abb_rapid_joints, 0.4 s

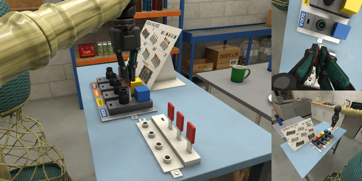R joints 99 75 95 123 -81 -100 -44, 580 -386 172, 2 -1 -100, 100 4 2, 7. Torso joints 591. Base. Camera 444 -998 405, 23 88 -42, 96 -27 -4
MoveAbsJ [99.3,74.9,95.1,122.7,-81.3,-100.1,-43.7], vmax, fine, tool0;
g_MoveTo 7.0;
Set_torso [591.1];
Set_base [0.0,0.0,0.0];

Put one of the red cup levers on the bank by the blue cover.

MoveAbsJ [97.9,73.8,95.1,131.5,-80.3,-97.8,-33.8], vmax, fine, tool0;
g_MoveTo 0.0;
Set_base [-0.1,0.0,0.0];
